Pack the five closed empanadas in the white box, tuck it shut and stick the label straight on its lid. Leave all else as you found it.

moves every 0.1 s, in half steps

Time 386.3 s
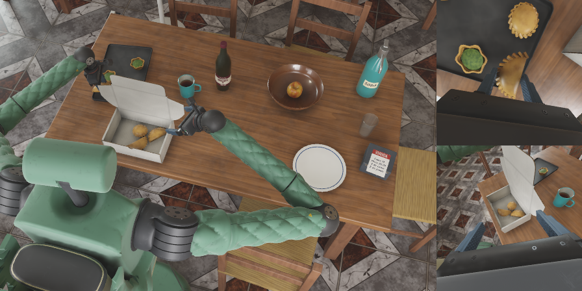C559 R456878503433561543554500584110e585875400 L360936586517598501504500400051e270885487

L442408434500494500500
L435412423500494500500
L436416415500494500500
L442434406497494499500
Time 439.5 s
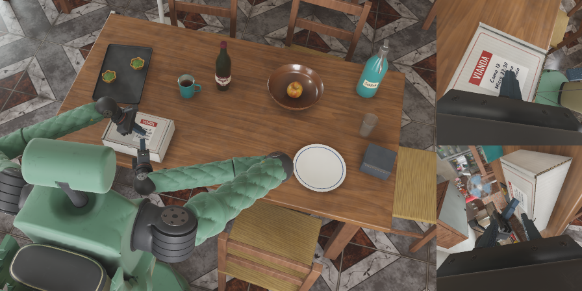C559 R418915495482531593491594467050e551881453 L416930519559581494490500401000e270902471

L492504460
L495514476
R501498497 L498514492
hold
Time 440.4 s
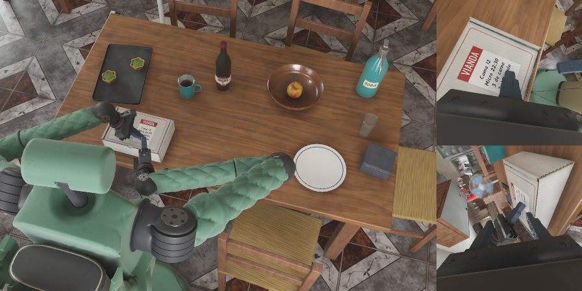C559 R421913495483529594492595469080e553880452 L415930514559581494490500401000e267902468

R557458491512500497500 L478436510
R557458491512500497520 L458430518500500500540
R557458489514500496500 L437426530500500500530
R553460490514500496500 L425422538500500500538
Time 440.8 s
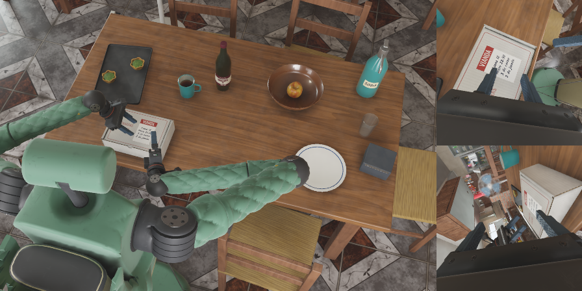C559 R433904493483521596494597478110e564872445 L404915519558581494490501401062e261893470

R535474494 L420422542
L423424539498500501538
L422424541
L428426539500500500500
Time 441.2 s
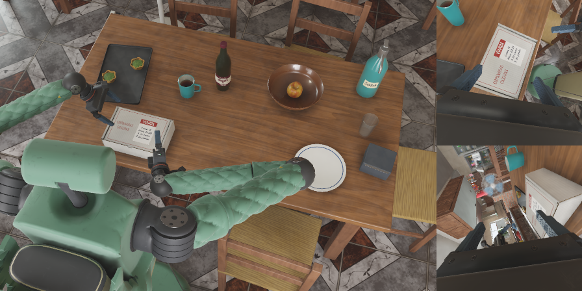C559 R435902493483519597495598480110e568869441 L388900527558581494490500401110e250879469

L455454521
L483480506
L501496497
hold
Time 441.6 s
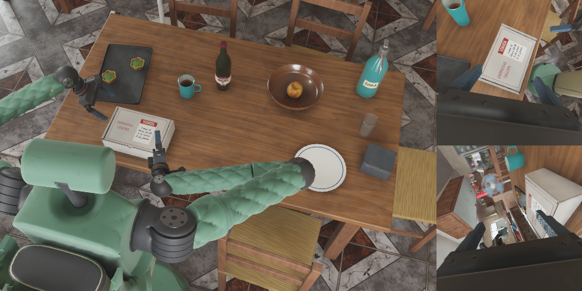C559 R436903493483519597495598480110e568869441 L384896529558581494490500401110e246874468

hold
hold
hold
hold
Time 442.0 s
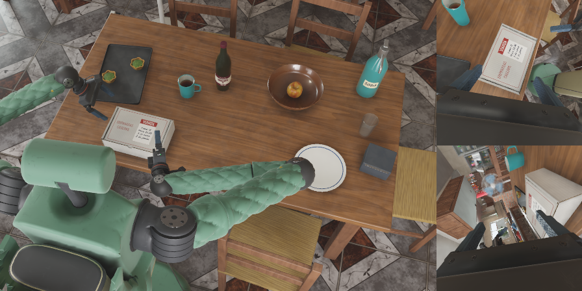C559 R435903493483519597495598480110e568869441 L384896529558581494490500401110e246874468

hold
hold
hold
hold
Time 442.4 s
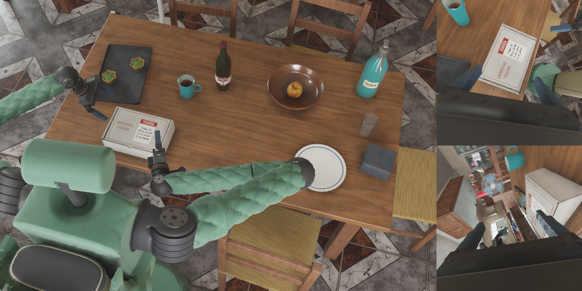C559 R436903493483519597495598480110e568869441 L384896529558581494490500401110e246874468

done
